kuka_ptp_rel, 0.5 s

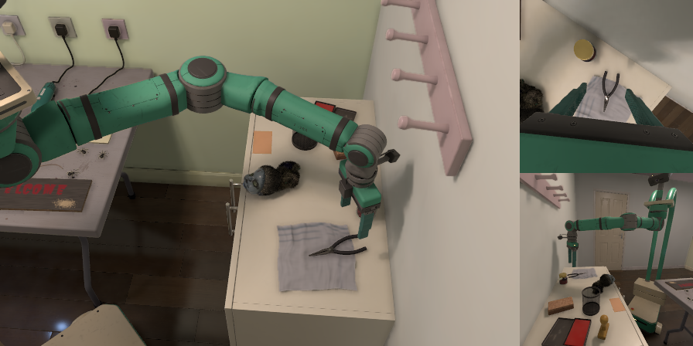R joints 7 89 96 64 -89 -82 -49, 666 -443 114, 5 -2 -100, -38 -93 0, 93. Camera 24 -846 1160, 41 49 -77, 76 -65 -1

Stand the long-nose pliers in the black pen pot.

PTP_REL {A1 3.49, A2 -2.51, A3 0.27, A4 -5.79, A5 1.71, A6 1.76, A7 4.28}
GRIP(90.0)
